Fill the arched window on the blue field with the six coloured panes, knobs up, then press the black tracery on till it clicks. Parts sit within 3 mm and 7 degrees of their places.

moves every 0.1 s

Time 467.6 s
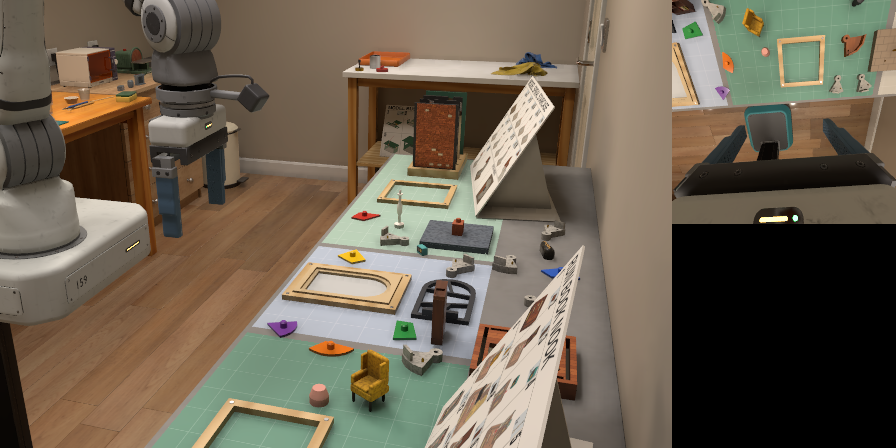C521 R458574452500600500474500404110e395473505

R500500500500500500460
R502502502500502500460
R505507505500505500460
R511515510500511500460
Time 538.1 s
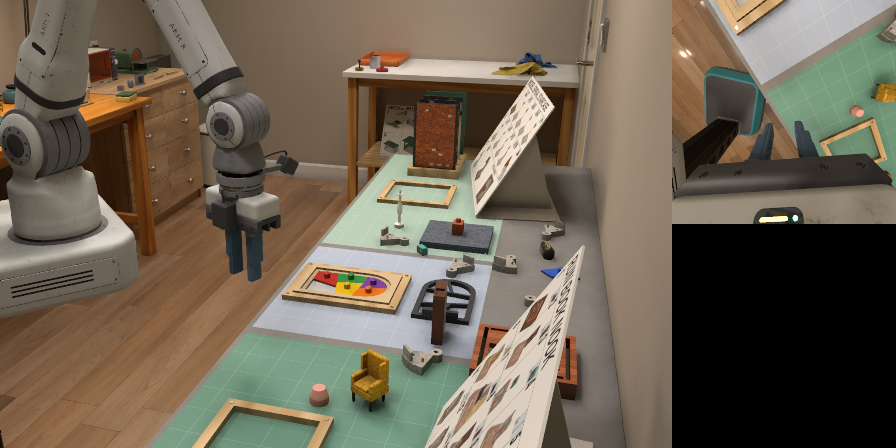C521 R468610491500600500576500435029e416479516

B534500535
R501500501 B539500542
B544500550
B548500557
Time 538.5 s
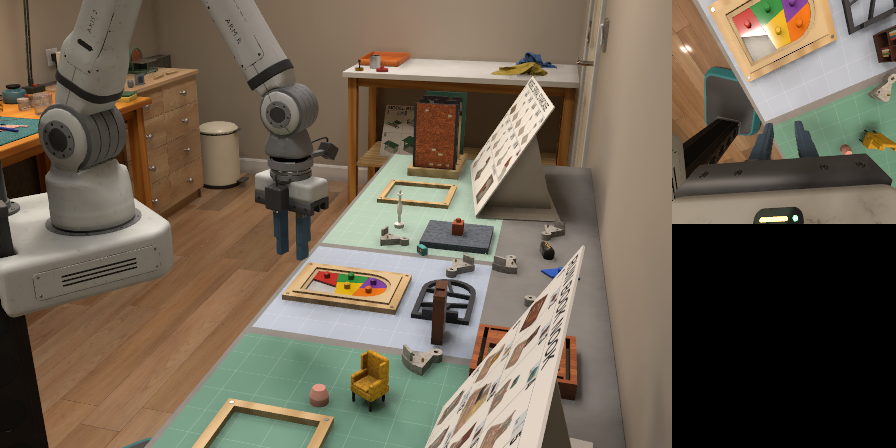C521 R486610511500600500583500443029e430479530

R500500501 B552501564
B554502571
B555503576
B556504576
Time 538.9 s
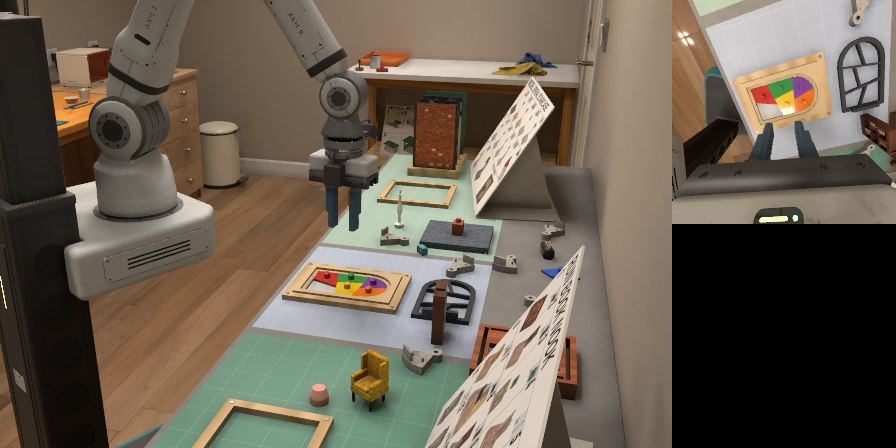C521 R506610543500600500590500457029e448479553

R500500501 B555504578
B554506577
B553508574
B550508569
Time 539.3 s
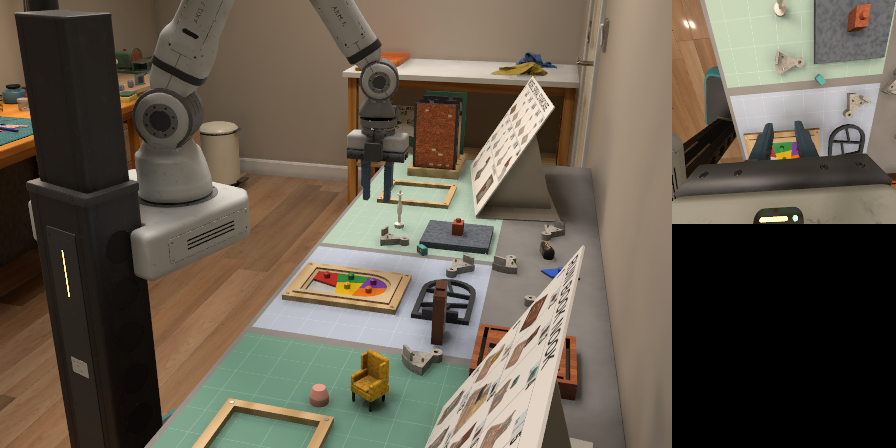C521 R521610581500600500597500474029e463479580

B548509558
B545510547
B539510540
B533510532
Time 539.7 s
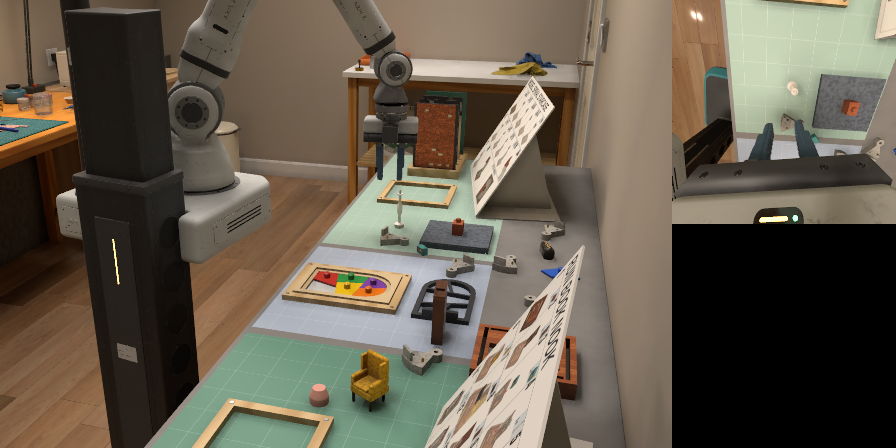C521 R529610613500600500599500489029e471479605

B527512523
R499499499 B521512517
R500500498 B515513510
B509513502
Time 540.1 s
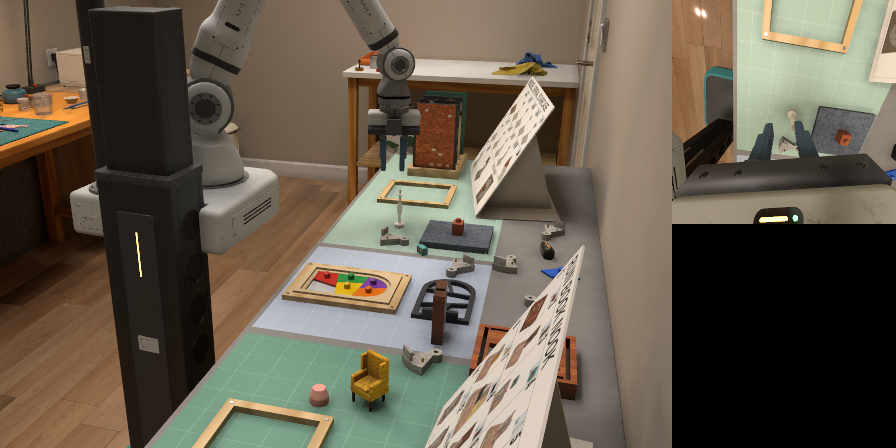C521 R531610628500600500600500496029e475479618

hold
hold
hold
hold
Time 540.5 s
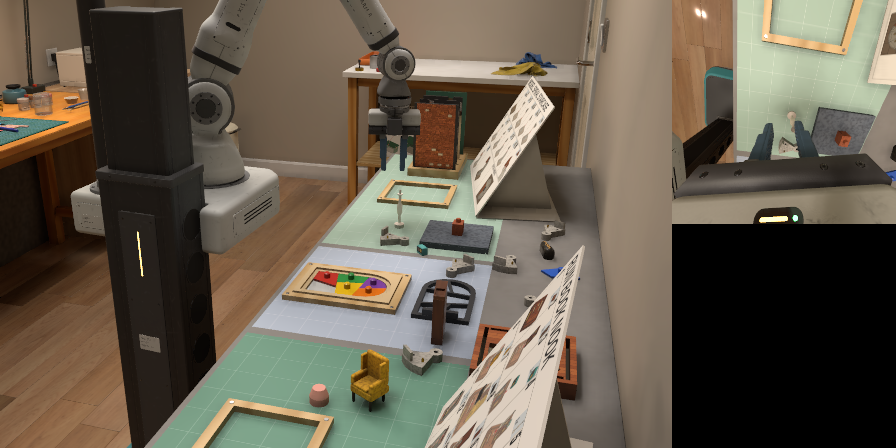C521 R531610628500600500600500495029e475479619

R501500500 B500500500
R505501495500502500500
R511502490500505500500
R521504480500510500500
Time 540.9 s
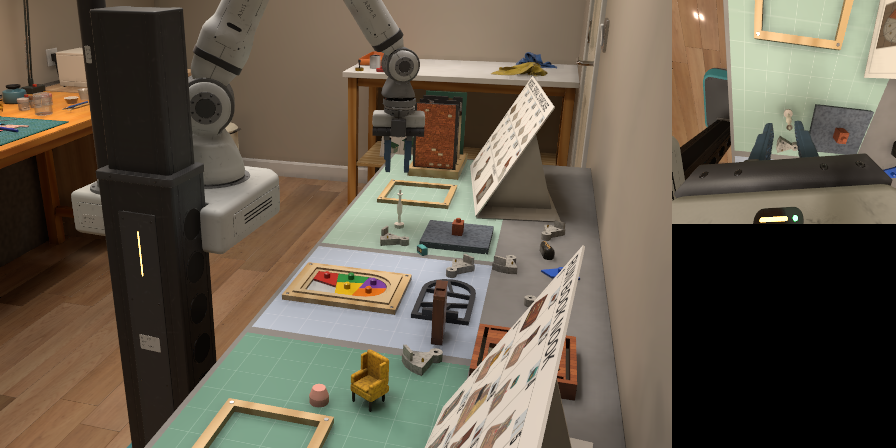C521 R534611626500600500600500492029e477480618

R530506472500515500500
R536507467500517500500
R538508464500518500500
R539508463500519500500
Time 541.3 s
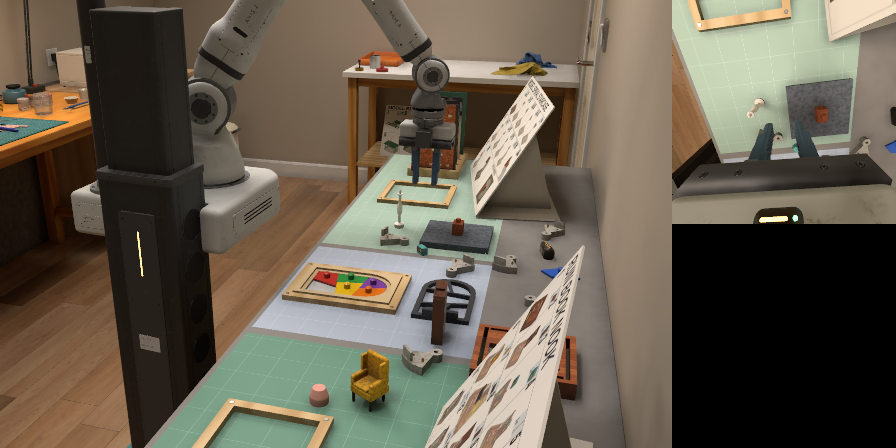C521 R550614611500600500594500466029e487485612

R540508463499519500500
R540508463499519499500
R540508463500519499500
R540508463500519500500
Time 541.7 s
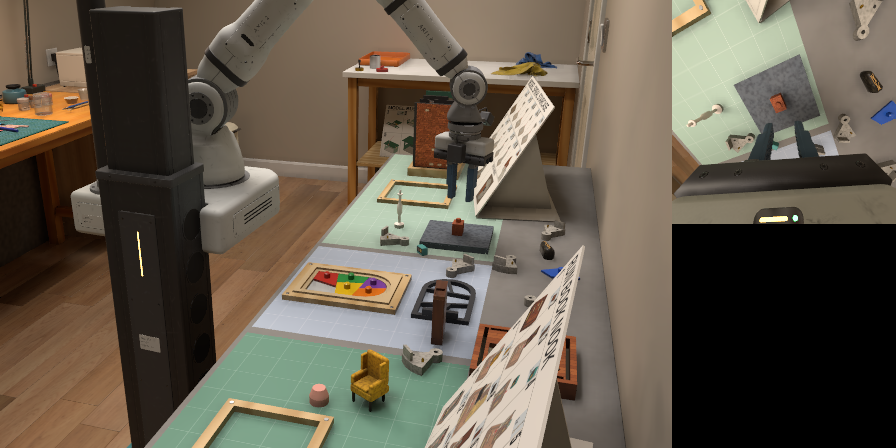C521 R567617595500600500581500441029e498494604

R540508463499519500500
R539508464499519500500
R539508464500519499500
R540508463500519499500
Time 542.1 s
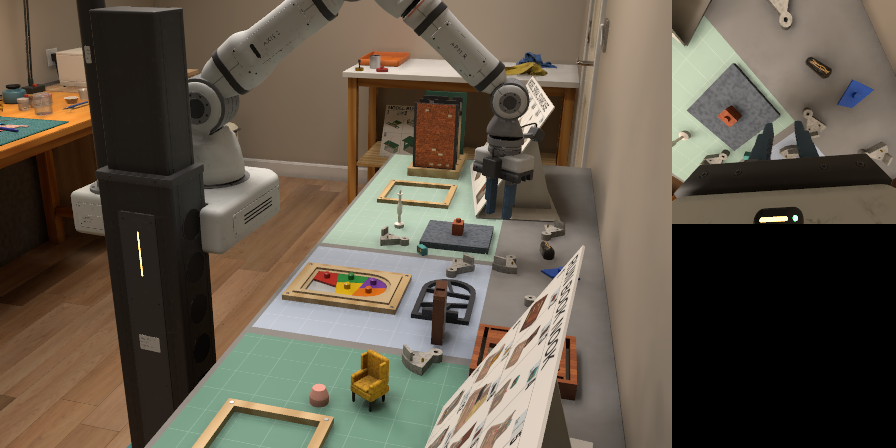C521 R583621580499600500561501421029e509506596

R540508463499519499500
R540508463499519500500
R539509464500518500500
R536513467500517499500
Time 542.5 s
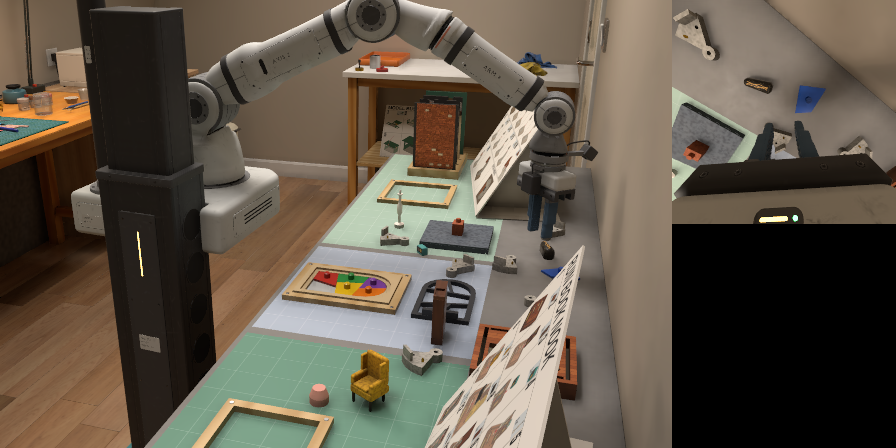C521 R600624564499600500537501407029e519524588

R531517472500516499500
R520516481499512499500
R510514491499507499500
R503507498500503499500
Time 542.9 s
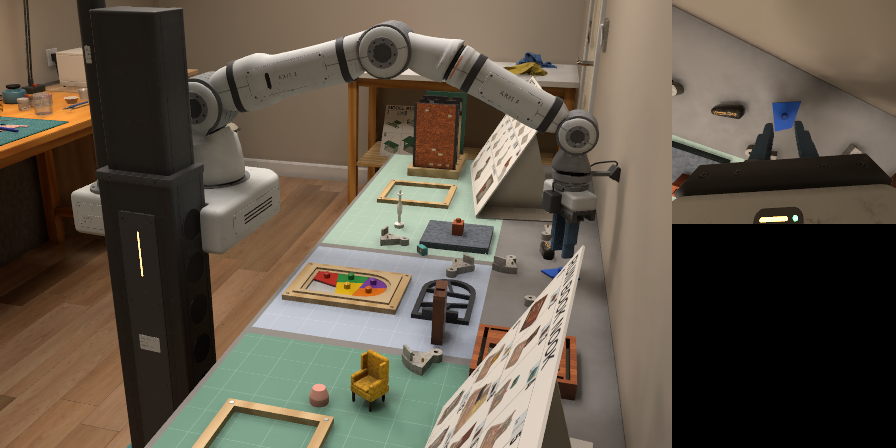C521 R607630557500600500523500403029e524540583

R501503500
R501501500500501500500
hold
hold
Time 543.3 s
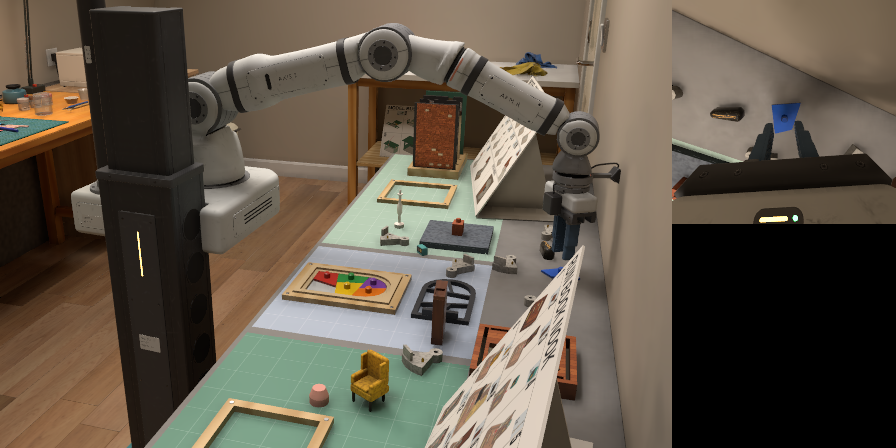C521 R608631557500600500521500402029e525541583

hold
R500505500
R500510500
R501513500
R501513500500499500495
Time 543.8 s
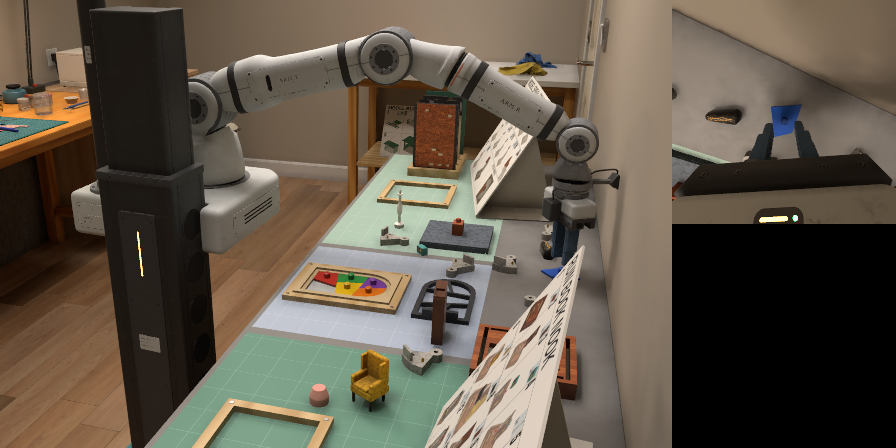C521 R608634557500600500522500402029e525543583

R501512500
R500510500
R500507500
R500505500
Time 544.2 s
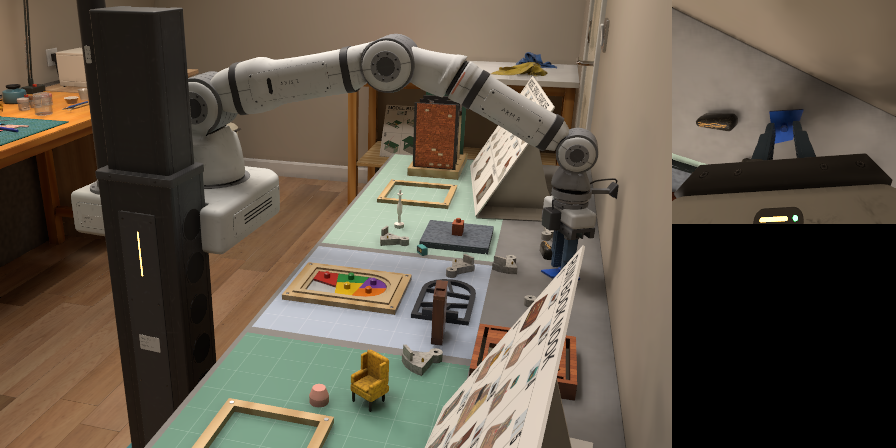C521 R608639557500600500522500403024e526546582

R500502500
hold
hold
R500500500500500500475
hold
